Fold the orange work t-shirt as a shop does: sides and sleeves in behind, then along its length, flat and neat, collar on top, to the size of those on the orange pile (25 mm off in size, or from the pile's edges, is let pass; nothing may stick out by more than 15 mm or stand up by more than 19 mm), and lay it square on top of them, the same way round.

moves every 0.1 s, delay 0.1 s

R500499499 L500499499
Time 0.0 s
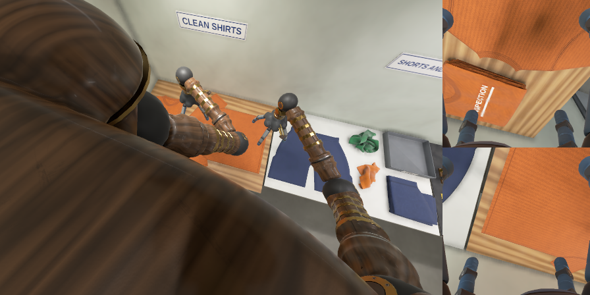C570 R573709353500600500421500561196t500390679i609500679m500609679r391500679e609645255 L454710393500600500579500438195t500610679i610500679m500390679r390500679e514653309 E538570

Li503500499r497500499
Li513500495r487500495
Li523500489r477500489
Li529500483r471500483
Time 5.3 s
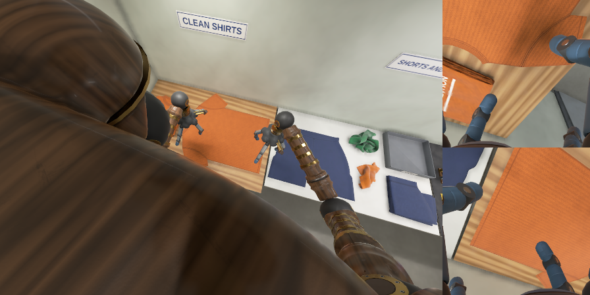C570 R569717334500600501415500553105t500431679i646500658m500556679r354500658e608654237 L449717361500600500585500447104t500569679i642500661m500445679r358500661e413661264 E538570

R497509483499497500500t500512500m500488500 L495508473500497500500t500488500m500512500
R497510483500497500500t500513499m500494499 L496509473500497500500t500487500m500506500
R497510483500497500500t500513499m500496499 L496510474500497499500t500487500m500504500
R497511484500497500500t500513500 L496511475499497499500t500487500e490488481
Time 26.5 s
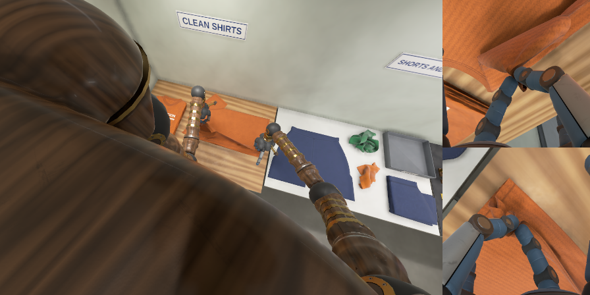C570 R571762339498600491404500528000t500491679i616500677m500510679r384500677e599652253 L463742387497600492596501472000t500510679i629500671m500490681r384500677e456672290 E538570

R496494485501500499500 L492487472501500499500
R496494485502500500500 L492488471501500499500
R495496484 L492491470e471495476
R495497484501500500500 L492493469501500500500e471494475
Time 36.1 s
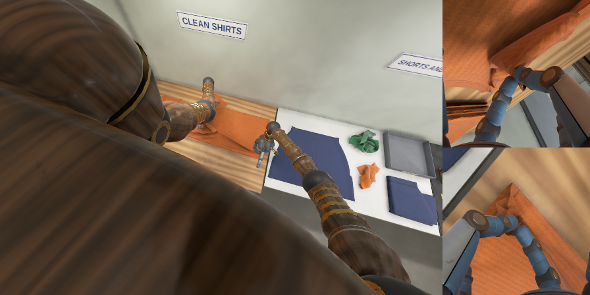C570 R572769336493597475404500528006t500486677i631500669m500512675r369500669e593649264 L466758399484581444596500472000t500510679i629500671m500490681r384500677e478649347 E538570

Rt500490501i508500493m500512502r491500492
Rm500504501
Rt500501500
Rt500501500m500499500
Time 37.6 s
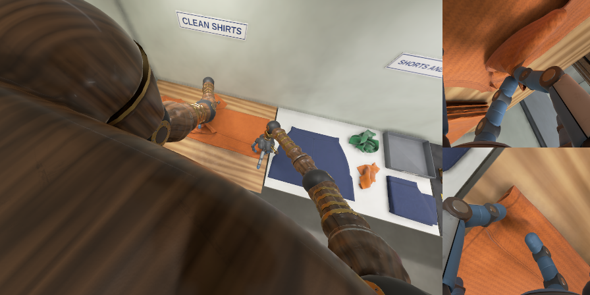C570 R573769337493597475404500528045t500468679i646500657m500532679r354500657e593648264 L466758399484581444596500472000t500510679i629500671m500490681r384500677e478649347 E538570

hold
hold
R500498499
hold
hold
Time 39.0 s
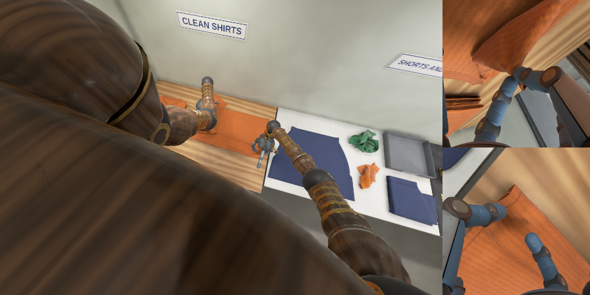C570 R573768337493597475404500528045t500468679i646500657m500532679r354500657e593648265 L464752393483579441596500472000t500510679i629500671m500490681r384500677e480654340 E538570

L496485484497500501500
L495485483497500501500
L495486482497500501500e504505489
L495487482497500501500e513501492
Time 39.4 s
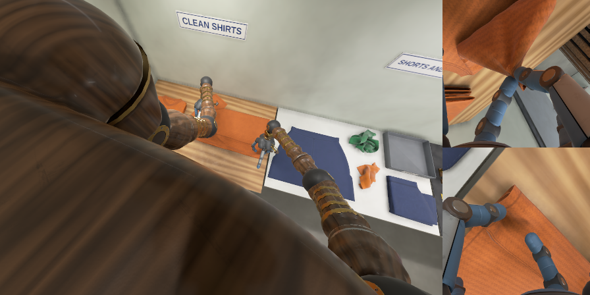C570 R573768337493597475404500528045t500468679i646500657m500532679r354500657e593648265 L461746387482577438596500472000t500510679i629500671m500490681r384500677e480658332 E538570

L495487482497500501500e522496495
L495488480496500501500e527494496
L495489478496500502500e526495495
L494490477496500502500e523496493
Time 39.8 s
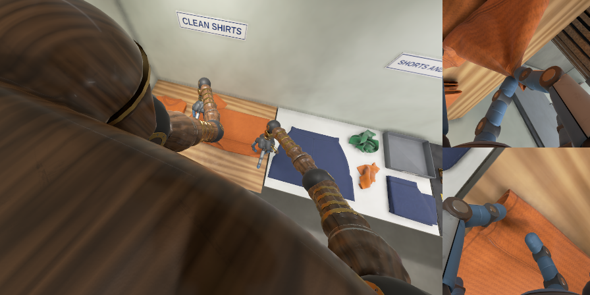C570 R573768337493597475404500528045t500468679i646500657m500532679r354500657e592648265 L459741379482574435596499472000t500510679i629500671m500490681r384500677e488658326 E538570

L494491476496501501500e520495493
L494492476496501501500e516496493
L493494477497500502500e512498493
L494497478497500502500e510499493
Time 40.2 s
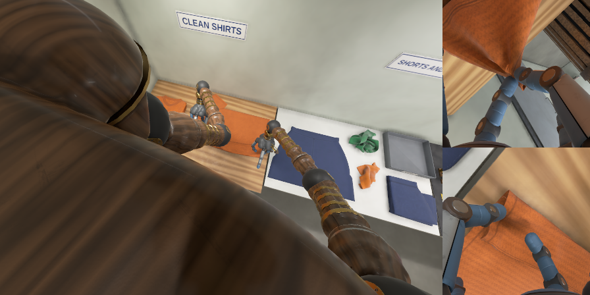C570 R572769337493597475404500528045t500468679i646500657m500532679r354500657e592648265 L455737369480571432596500472000t500510679i629500671m500490681r384500677e496658321 E538570

L495498479496500501500e507500494
L495499480497500501500e505500494
L494501481497500501500e506499495
L495501483e508497499
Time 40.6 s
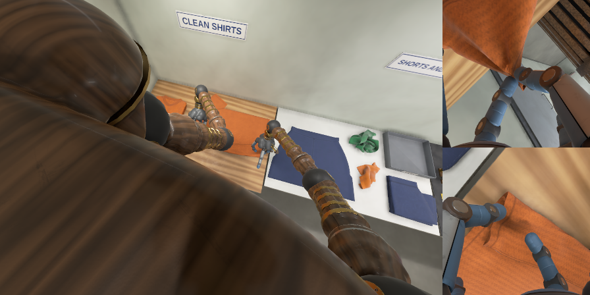C570 R573768337493597475404500528045t500468679i646500657m500532679r354500657e592648265 L453737361479568429596500472000t500510679i629500671m500490681r384500677e499659316 E538570

L496501485498500501500e509496500
L496501486498500501500e507496500
L497501487e506497500
L498501490499501500500e506497501
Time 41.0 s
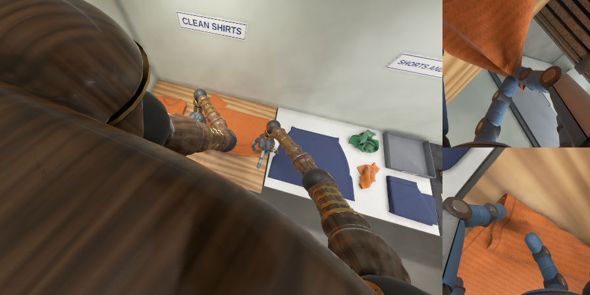C570 R572769337493597475404500528045t500468679i646500657m500532679r354500657e592648265 L450738355479565427596500472000t500510679i629500671m500490681r384500677e502658314 E538570

L499500493e504498503
L499500496499500501500
hold
hold
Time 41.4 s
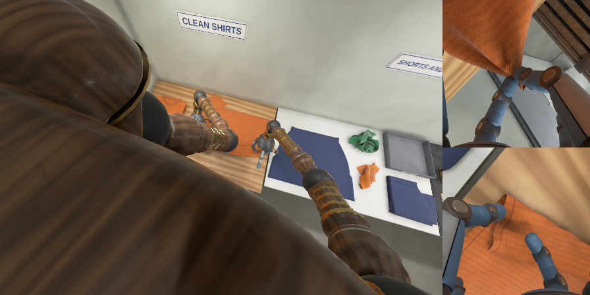C570 R572769337493597475404500528045t500468679i646500657m500532679r354500657e592648265 L450739352478564426596500472000t500510679i629500671m500490681r384500677e504657314 E538570

hold
R499499501501499500500t500503500m500497500
R498498504502498500500t500504499i499500501m500495498r501500501
R497498506503497500500t500511495i496500504m500485493r504500504
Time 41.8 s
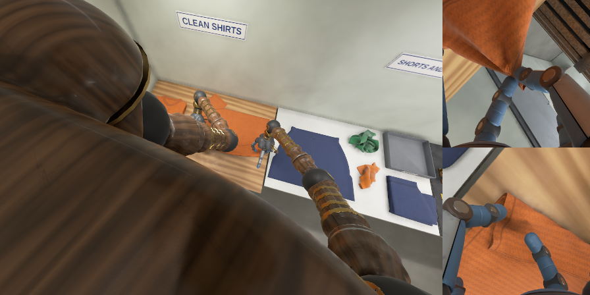C570 R572769338493597476404500527042t500470679i646500657m500531679r354500657e592648265 L450739352478564426596500472000t500510679i629500671m500490681r384500677e504657314 E538570

R495498507504497500500t500502499i500500501m500497499r500500501
R495498508505496499500t500505498i496500503m500492497r504500504
R495499509505496499500t500497502i501500499m500504503r499500499
R495500510505495499500t500496502i504500497m500506503r498500498
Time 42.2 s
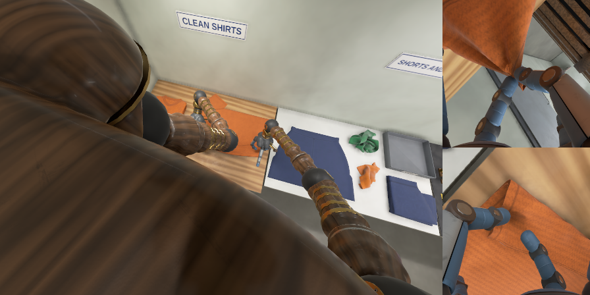C570 R570768342495598482402499522026t500476676i641500662m500522675r357500660e592648266 L450739352478564426596500472000t500510679i629500671m500490681r384500677e504657314 E538570

R495501511506495499500i503500497
R495504510506495499500i504500497
R495506509506495499500r496500497
R496506508506495499500
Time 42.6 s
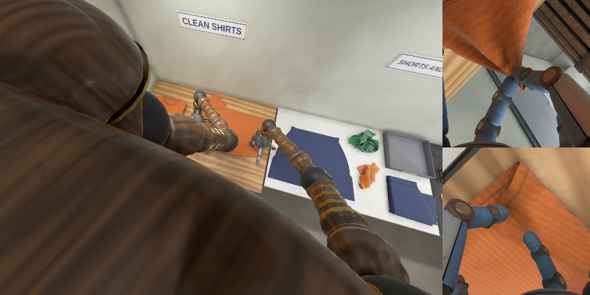C570 R568770348498599489401499514037t500471678i644500659m500528678r357500660e590648267 L450739352478564426596500472000t500510679i629500671m500490681r384500677e504657314 E538570

R497506507506495499500r498500498
R498507506505496500500
R498506506504497500500
R498505505504497499500
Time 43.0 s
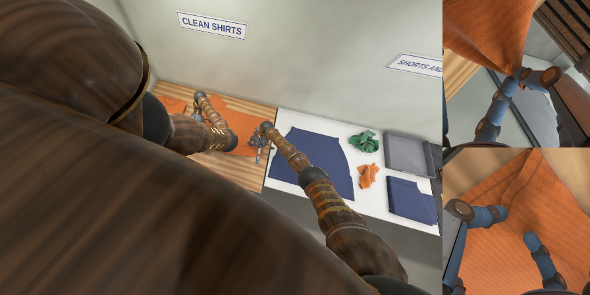C570 R567773352499600496400499507038t500471679i646500658m500528679r354500657e589648267 L450739352478564426596500472000t500510679i629500671m500490681r384500677e504657314 E538570

R499504503503497499500
R499501500502499500500
R500499499
hold
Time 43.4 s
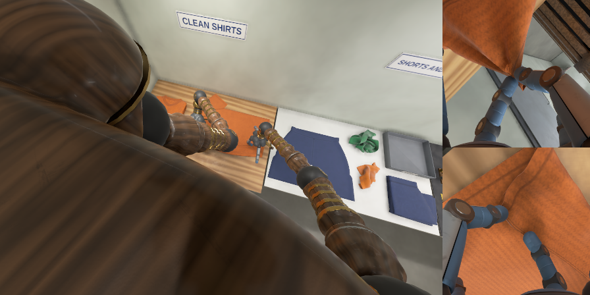C570 R566775354500600500400500504038t500471679i646500658m500528679r354500657e587648268 L450739352478564426596500472000t500510679i629500671m500490681r384500677e504657314 E538570

hold
R500500498
R500502498
R499503498
R499503499
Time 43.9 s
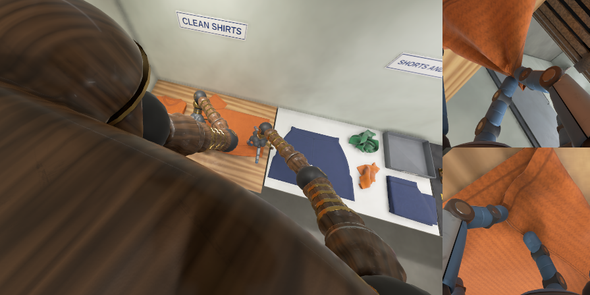C570 R566776354500600500400500504038t500471679i646500658m500528679r354500657e587649268 L450739352478564426596500472000t500510679i629500671m500490681r384500677e504657314 E538570

R499504499
R499504498
R499503498
R499502498
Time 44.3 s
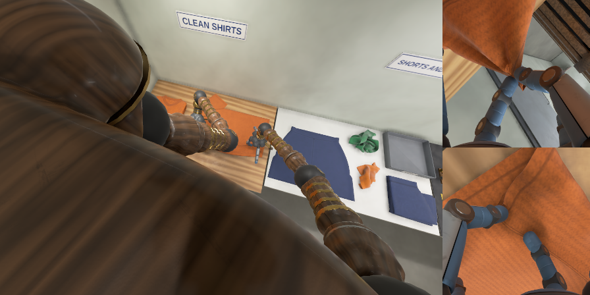C570 R566778354500600500400500505038t500471678i646500658m500528679r354500657e585648269 L450739352478564426596500472000t500510679i629500671m500490681r384500677e504657314 E538570

hold
Rt500500501
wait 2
R499499498t500502500m500499501
R498499498t500505500m500496501
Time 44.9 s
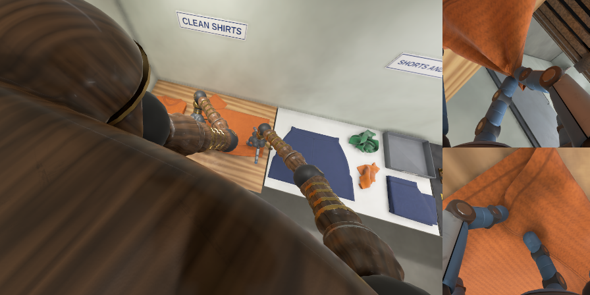C570 R566778354500600500400500504037t500472679i646500658m500528678r354500657e584648270 L450739352478564426596500472000t500510679i629500671m500490681r384500677e504657314 E538570

R498500498t500505500m500495500
R498500499t500505500m500494500
R498499499t500506500m500494500
R498499498t500506500m500495500
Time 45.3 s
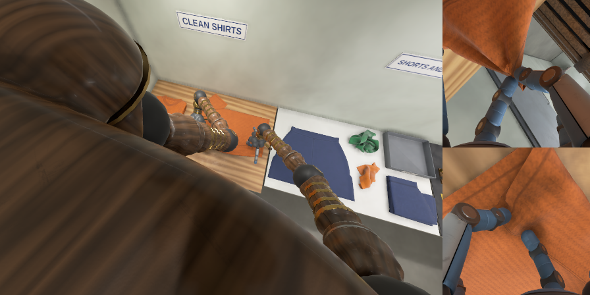C570 R565779354500600500400500504027t500477679i646500658m500524679r354500657e584648270 L450739352478564426596500472000t500510679i629500671m500490681r384500677e504657314 E538570

Rt500506500m500494500
R499499498t500506499m501494499
R498499498t500506499m501494499
R498499499t500506499m500494499
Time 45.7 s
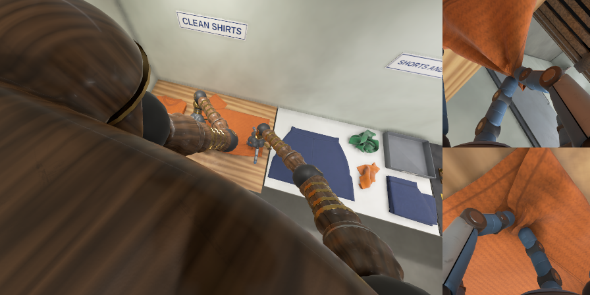C570 R564778354500600500400500504014t500485679i646500658m500518680r354500657e584649270 L450739352478564426596500472000t500510679i629500671m500490681r384500677e504657314 E538570

R498499499t500505500m500495500
R498499499t500505500m500495500
R498499498t500505500m500494500
R498499498t500506500m500494500
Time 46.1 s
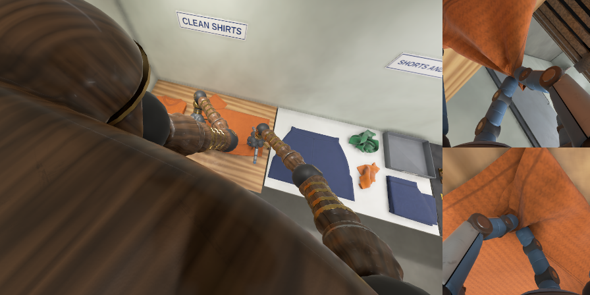C570 R563778354500600500400500504002t500491679i646500658m500512680r354500657e583648270 L450739352478564426596500472000t500510679i629500671m500490681r384500677e504657314 E538570

Rt500507500m500491501
Rt500508496m500488496r501500501
Rt500519489i495500504m500475485r506500505
Rt500530482i492500506m500462474r507500506
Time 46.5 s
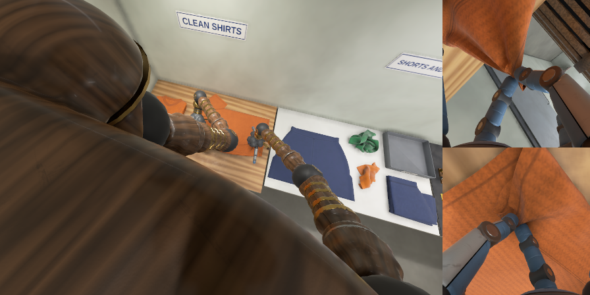C570 R563778354500600500400500505000t500490683i646500658m500509683r354500657e583649270 L450739353478564426596500472000t500510679i629500671m500490681r384500677e504657314 E538570

Rt500533479i492500506m500459470r508500506
Ri492500506r508500506
Ri492500506r508500506
Ri492500505r508500505
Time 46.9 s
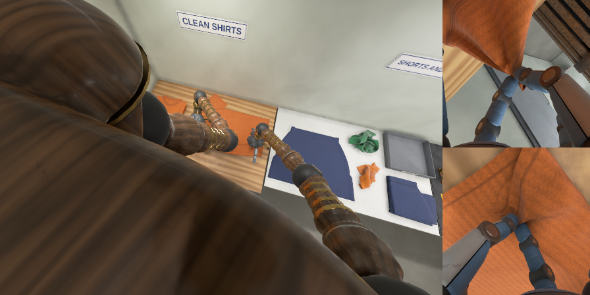C570 R563778354500600500400500505000t500491682i637500664m500509682r363500665e583649270 L450739353478564426596500472000t500510679i629500671m500490681r384500677e504657314 E538570

Ri492500505r508500505
R500500497i492500505r508500505
R501499497i492500504r508500505
R502498496i492500504r509500505
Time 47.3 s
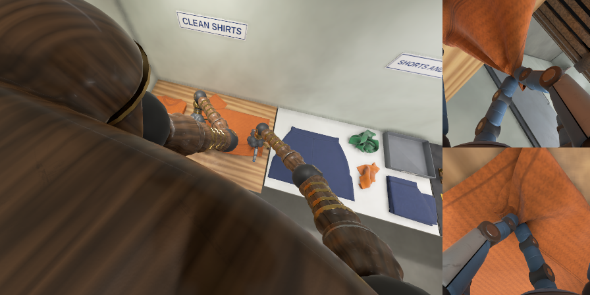C570 R563778354500600500400500505000t500491682i627500671m500509682r373500671e583649270 L450739353478564426596500472000t500510679i629500671m500490681r384500677e504657314 E538570

R502496495i493500504
R502494494i495500503r505500502e508499498
R502493494i496500502r504500501
R502492495r503500501
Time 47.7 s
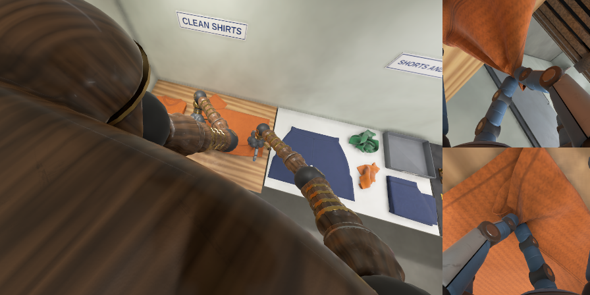C570 R563776352500600500400500504000t500491682i618500676m500509682r382500676e586649268 L450738352478564426596500472000t500510679i629500671m500490681r384500677e504657314 E538570

R502493495
R502494495
R502494495
R501494496
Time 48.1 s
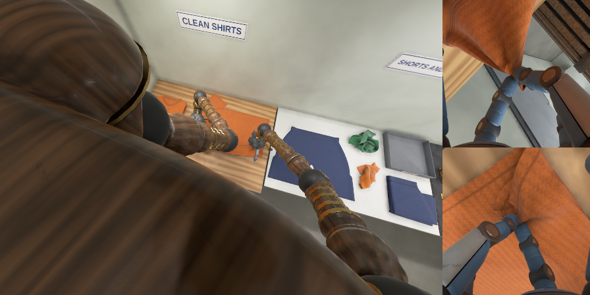C570 R564774351500600500400500504000t500491682i616500677m500509682r384500677e589650265 L450738352478564426596500472000t500510679i629500671m500490681r384500677e504657314 E538570

R501496497
R501498497
hold
hold
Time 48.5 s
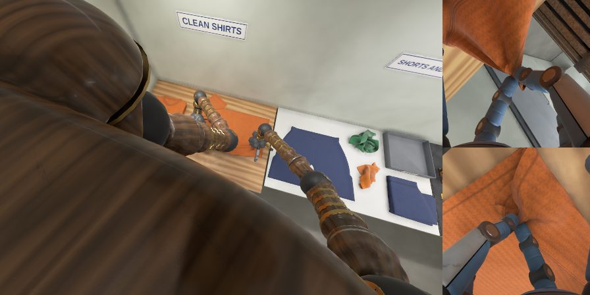C570 R564772350500600500400500504000t500491682i616500677m500509682r385500677e591650263 L450738353478564426596500472000t500510679i629500671m500490681r384500677e504657314 E538570

hold
R500498498 L501499499e503497505
R501497497 L501498500e506494508
R501498496500501500500 L501498501e507493509
R501498496 L502499501e507493509
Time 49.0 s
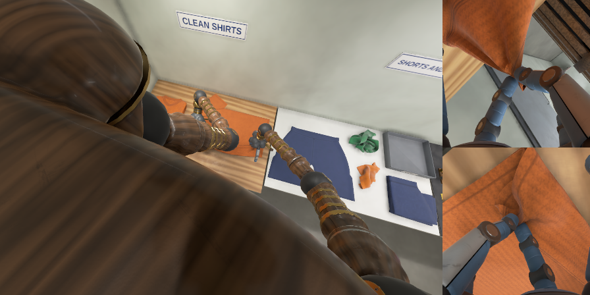C570 R565772350500600500400500504000t500491682i616500677m500509682r385500677e591650262 L450738353478564426596500472000t500510679i629500671m500490681r384500677e505656315 E538570

R501497496500502500500 L502499501e506493510
R501496495 L501498502e506493510
R501497494500502500500 L501498502e506493510
R502497495 L501499502e505493510
